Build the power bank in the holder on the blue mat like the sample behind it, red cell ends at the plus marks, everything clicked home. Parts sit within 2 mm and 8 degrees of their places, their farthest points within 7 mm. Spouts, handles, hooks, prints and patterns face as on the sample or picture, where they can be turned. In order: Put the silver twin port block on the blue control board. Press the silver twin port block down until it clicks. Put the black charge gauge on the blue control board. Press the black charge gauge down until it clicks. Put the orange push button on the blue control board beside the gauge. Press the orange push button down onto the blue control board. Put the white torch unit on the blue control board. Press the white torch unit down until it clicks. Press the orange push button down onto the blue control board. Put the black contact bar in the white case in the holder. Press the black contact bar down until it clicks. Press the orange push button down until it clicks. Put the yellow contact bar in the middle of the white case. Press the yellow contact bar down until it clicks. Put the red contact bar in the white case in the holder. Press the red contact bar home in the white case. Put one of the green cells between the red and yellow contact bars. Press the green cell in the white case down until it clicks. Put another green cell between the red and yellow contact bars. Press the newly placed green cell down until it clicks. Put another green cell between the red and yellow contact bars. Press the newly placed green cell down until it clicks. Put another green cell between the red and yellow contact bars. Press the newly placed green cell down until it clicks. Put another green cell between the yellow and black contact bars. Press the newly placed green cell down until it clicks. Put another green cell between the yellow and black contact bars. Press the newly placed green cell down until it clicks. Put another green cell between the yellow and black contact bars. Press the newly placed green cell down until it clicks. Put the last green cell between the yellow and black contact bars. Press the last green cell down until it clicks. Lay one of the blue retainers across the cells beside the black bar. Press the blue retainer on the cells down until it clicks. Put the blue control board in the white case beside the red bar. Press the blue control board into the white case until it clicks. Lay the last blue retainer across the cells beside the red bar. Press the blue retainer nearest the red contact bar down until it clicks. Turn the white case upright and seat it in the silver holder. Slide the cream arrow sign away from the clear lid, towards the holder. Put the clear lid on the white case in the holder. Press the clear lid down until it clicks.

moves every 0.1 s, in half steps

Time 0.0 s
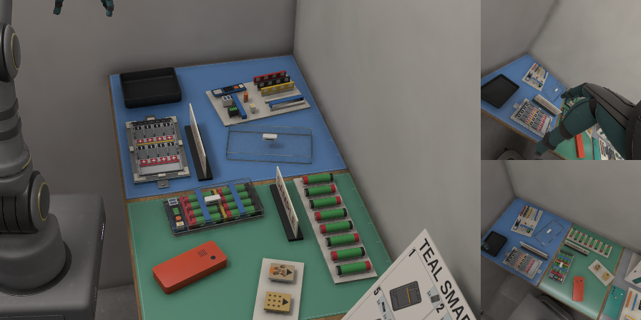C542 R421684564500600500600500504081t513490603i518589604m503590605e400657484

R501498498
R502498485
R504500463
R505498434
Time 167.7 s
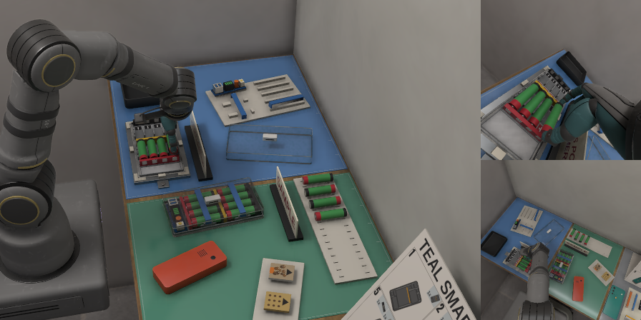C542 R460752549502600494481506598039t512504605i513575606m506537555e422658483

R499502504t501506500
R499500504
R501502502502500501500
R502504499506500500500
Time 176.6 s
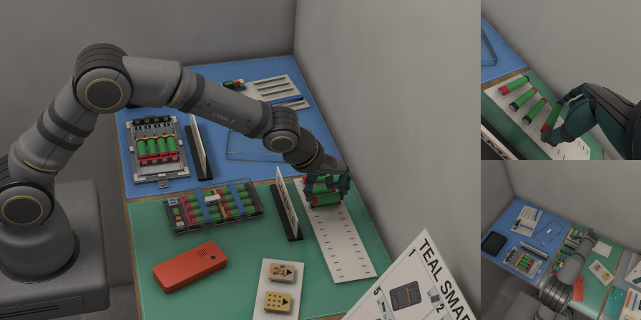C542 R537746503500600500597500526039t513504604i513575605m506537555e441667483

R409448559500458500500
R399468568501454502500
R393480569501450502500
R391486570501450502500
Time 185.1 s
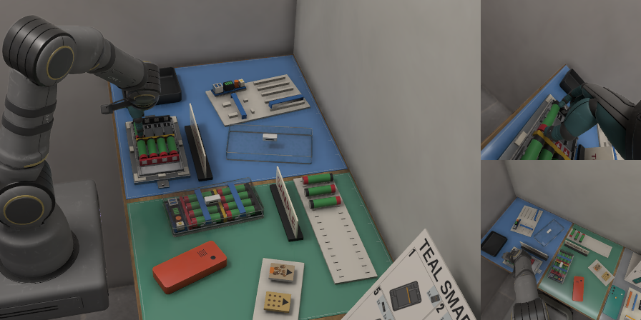C542 R442754564500600502480498598028t512511604i513566604m506537563e420658487

hold
Rt500502500
R503520497i500502501
R503498497t501503500
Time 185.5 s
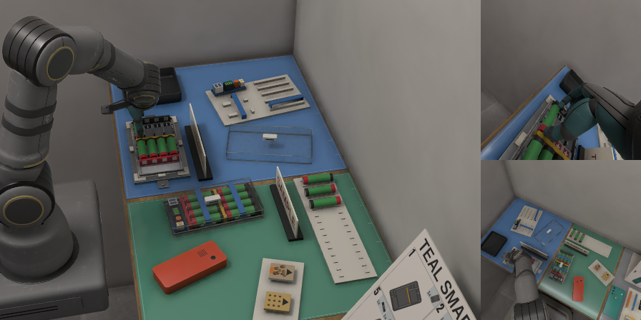C542 R442754564500600502480498598028t512511604i513565605m506537563e420658487

R508470493494504500500t501500500i500505501
R535446479496516499500t501493500i500512500
R565434460498532501500t500487500i500514499
R594440445500544500500t500487500
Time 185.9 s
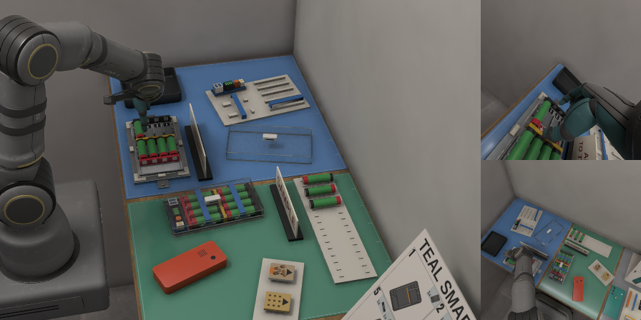C542 R447746561500600500489500599038t513506605i513577606m506537563e413656484

R607450439500550500500
R612462435500552500500
R614472435498552501500
R615484432498554501500
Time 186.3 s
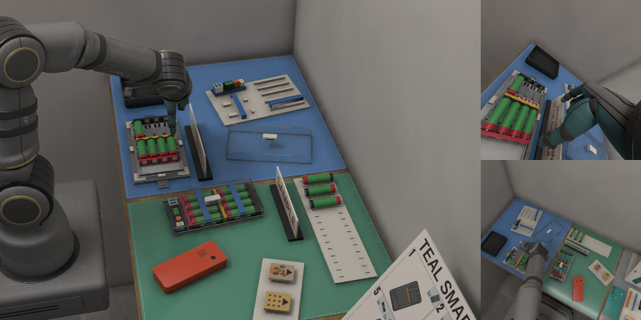C542 R467739549499600501521500598049t513497604i513581605m506537563e410655482

R618494433499554498500
R618502433499556498500
R618504433499554498500
R617506432500556500500
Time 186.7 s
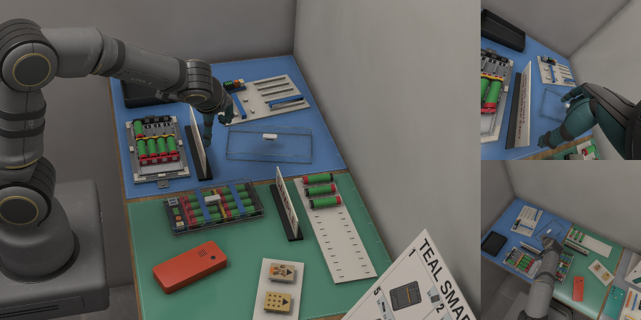C542 R489738537499600500553500585049t513497604i513581605m506537563e416656481

R615508432500554500500
R615512432500554500500
R616512434499554498500
R616512434499556498500
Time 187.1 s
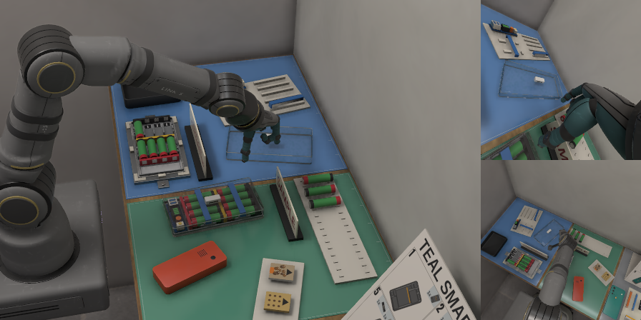C542 R510740525499600501579500561049t513497604i513581605m506537563e426659481

R616514434499556498500
R614520435499554498500
R609528440498550499500
R584542454498540499500
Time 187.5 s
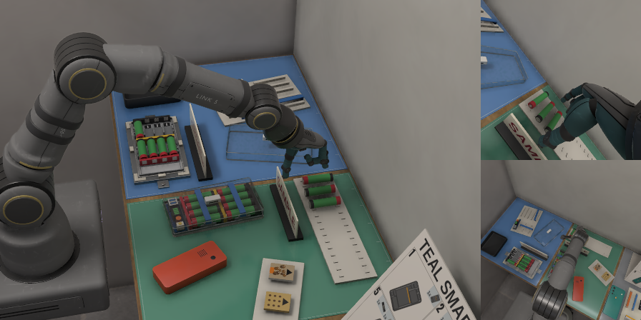C542 R531743513499600501595500531049t513497605i513581605m506537563e437665485

R556552471499526498500
R527544486499514498500
R511528495
R502512499
